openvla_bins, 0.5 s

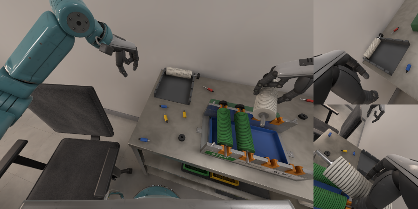R 345 -28 373, 0 62 79, -83 -44 35, 28, tips 15 17 124, 15 75 125, 6 45 62. L -101 -129 453, 0 62 78, -60 63 -50, 19, tips 15 -23 124, 15 -70 126, 6 -43 75. Base. Head 0 52. Camera 1358, 0 -62 -78

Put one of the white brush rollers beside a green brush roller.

168 188 135 129 93 85 34 128 128 128 128 128 128 128 128 128 128 128 128 128 128 128 51 128 128 128 128 128 128 128 128 128 128 128 128 128 128
